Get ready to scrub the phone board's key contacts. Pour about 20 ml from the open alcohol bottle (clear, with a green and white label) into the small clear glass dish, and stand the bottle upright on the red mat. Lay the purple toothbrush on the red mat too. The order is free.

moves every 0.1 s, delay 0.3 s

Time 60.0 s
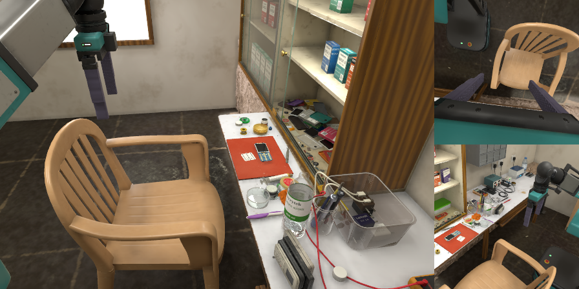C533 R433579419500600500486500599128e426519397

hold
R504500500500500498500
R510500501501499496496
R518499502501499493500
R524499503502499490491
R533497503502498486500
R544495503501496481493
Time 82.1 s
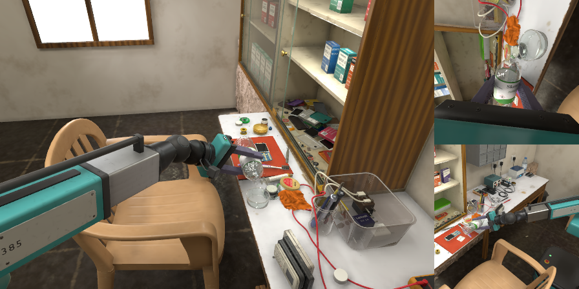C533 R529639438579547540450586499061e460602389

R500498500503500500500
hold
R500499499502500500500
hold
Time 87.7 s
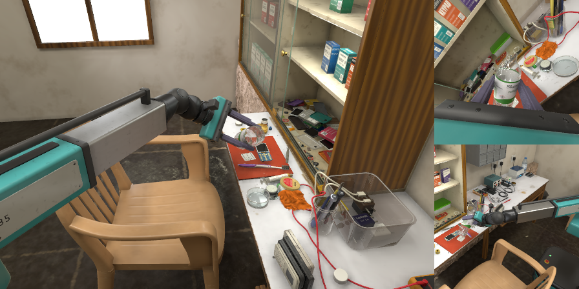C533 R531624453584552512468567433060e460586421

R498496522484494493500
R497498522484494493500
R497500523484494493500
R496502524485494492500
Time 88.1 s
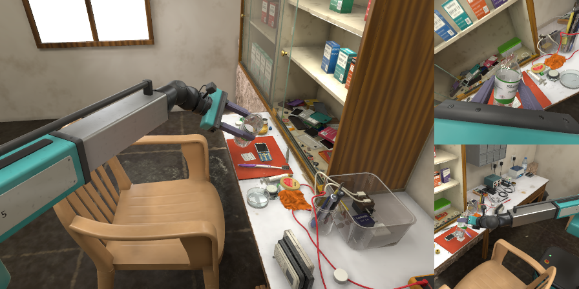C533 R531621464588546506481548414060e458587437

R496502524485494492500
R495502524485494492500
R496502524485494493500
R496503523486494493500
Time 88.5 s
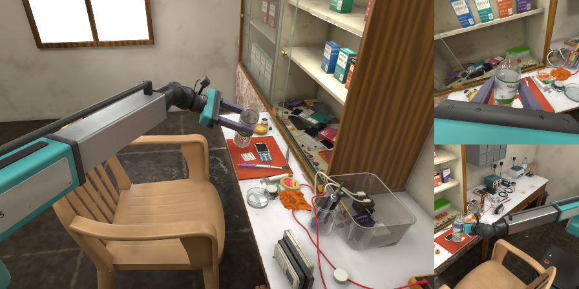C533 R529621474593538504493527404060e455593448

R496503521487494493500
R496506516490496495500
R498510510494497497500
R500511504497498498500
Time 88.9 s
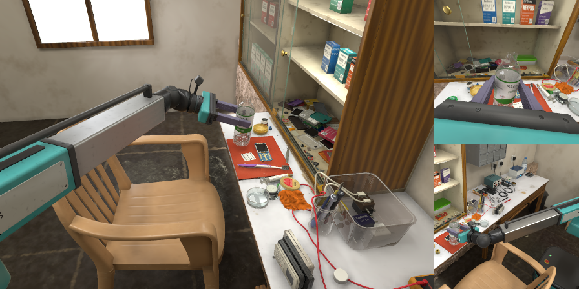C533 R527623483595530504502509400060e452598455

R500509501
R500505500
hold
hold
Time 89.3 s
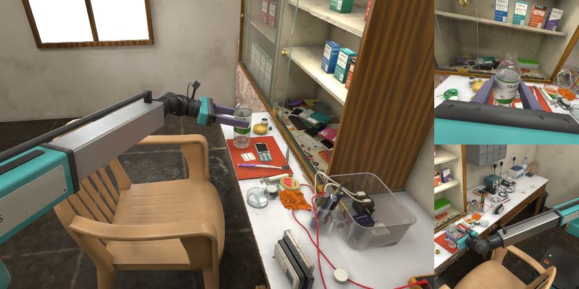C533 R527627486597525506506500400060e451605459

R500500500500501500529
hold
hold
hold
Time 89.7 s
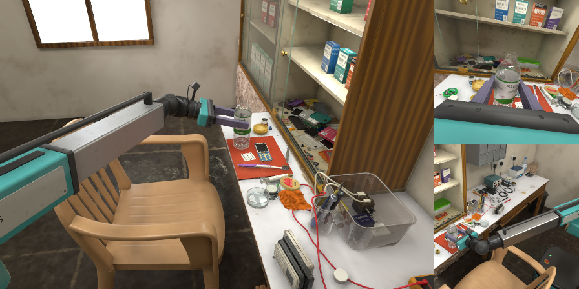C533 R527627486597525505505500400060e451606459

hold
hold
hold
hold
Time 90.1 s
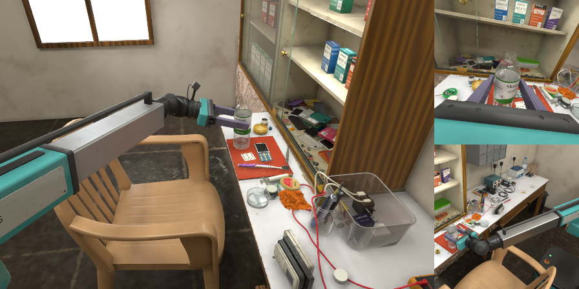C533 R527627486597525505505500400089e451606460

R498499500
R494498499
R487494499
R478490499
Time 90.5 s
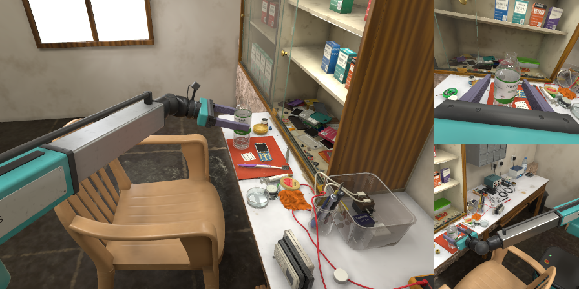C533 R527627486597525505505500400089e451606460

R468487499
R461484498
R460483497
R465485497
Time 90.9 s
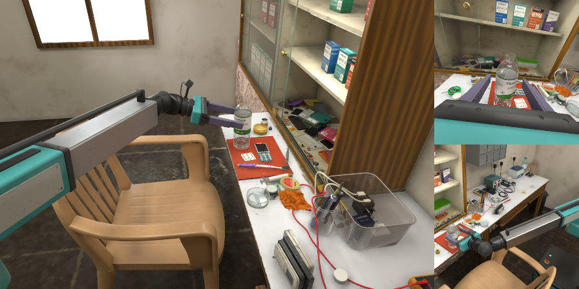C533 R517624486597525505505500400089e442602459

R474489499
R484493499
R491496500
hold
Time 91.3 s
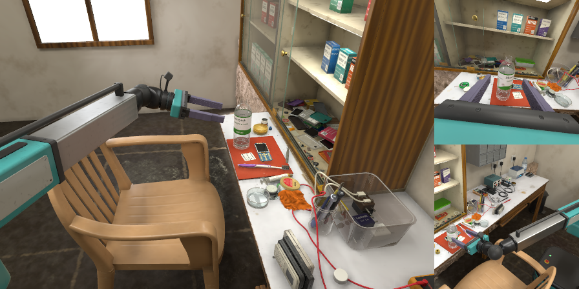C533 R503617485597525505505500400089e429597457

hold
hold
hold
hold
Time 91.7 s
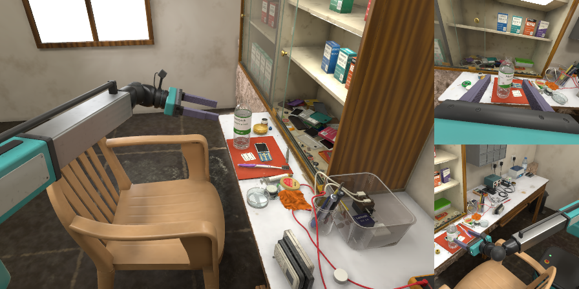C533 R500616485597525505505500400089e427596457

R500500500
hold
hold
hold
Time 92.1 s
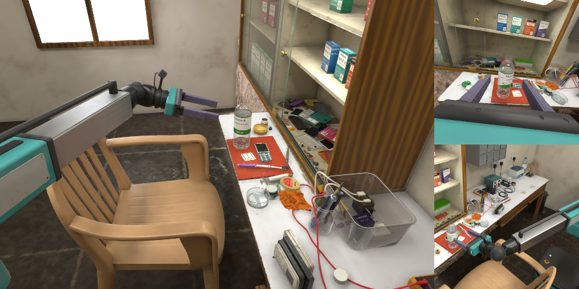C533 R500616485597525505505500400089e427596457

hold
hold
hold
hold
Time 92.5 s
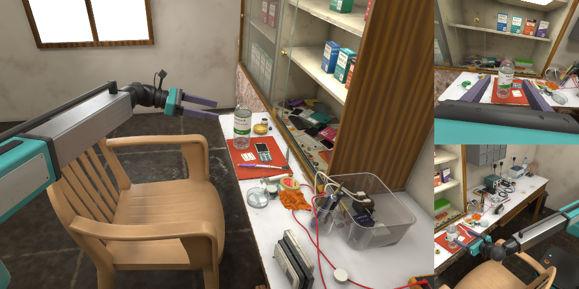C533 R500616485597525505505500400089e427596457

hold
hold
hold
hold
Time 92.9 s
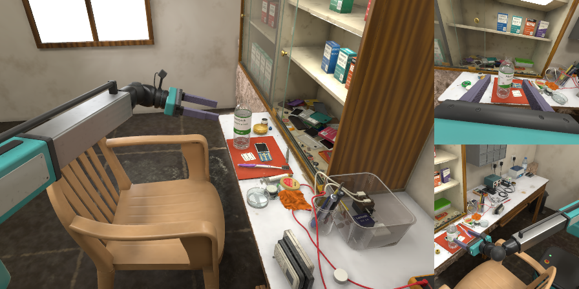C533 R500616485597525505505500400089e427596457

hold
hold
hold
hold
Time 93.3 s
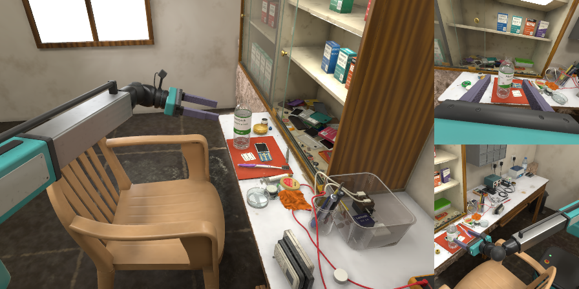C533 R500616485597525505505500400089e427596457

done
